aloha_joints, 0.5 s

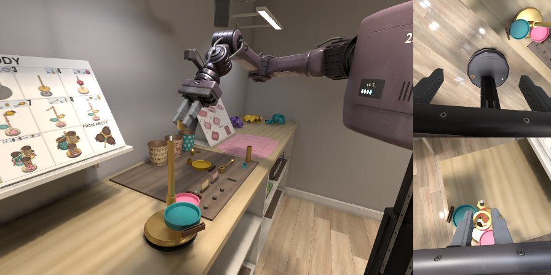R joints 76 62 -66 114 -61 -7 -84, 553 -142 322, 49 46 -74, 68 -74 0, 25. L joints 154 7 -138 79 -78 67 140, 498 117 521, 0 0 -100, 0 -100 0, 110. Torso joints 840. Base. Camera 557 398 443, -12 -95 -29, -99 12 4
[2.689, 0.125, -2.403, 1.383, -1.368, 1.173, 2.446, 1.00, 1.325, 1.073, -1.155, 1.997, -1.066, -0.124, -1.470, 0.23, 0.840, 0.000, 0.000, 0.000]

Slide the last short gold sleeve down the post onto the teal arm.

[2.691, 0.126, -2.400, 1.386, -1.369, 1.172, 2.449, 1.00, 1.322, 0.947, -1.188, 1.885, -1.046, -0.184, -1.501, 0.00, 0.840, 0.000, 0.000, 0.000]
